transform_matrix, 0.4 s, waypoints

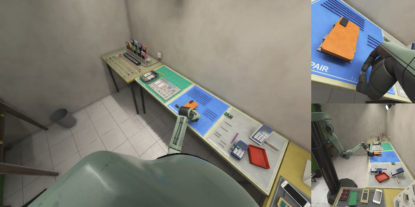R 611 110 21, 0 0 -100, 91 -41 0, 1, tips 22 41 129, 25 69 131, 8 53 78, -13 50 70. Base. Head 40 52. Camera 88 49 805, 47 40 -78, 64 -76 0
matrix: 0.413 0.911 -0.001 0.611 0.911 -0.413 -0.002 0.110 -0.002 -0.001 -1.000 0.021; gripper: 0.001; thumb: 0.022 0.041 0.129; index: 0.025 0.069 0.131; middle: 0.008 0.053 0.078; ring: -0.013 0.050 0.070
base: 0.000 0.000 0.000
head: 0.701 0.901

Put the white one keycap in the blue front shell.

matrix: 0.126 0.992 -0.002 0.612 0.992 -0.126 -0.002 0.046 -0.002 -0.002 -1.000 0.034; gripper: 0.000; thumb: 0.023 0.045 0.127; index: 0.025 0.064 0.129; middle: 0.008 0.054 0.076; ring: -0.013 0.052 0.067
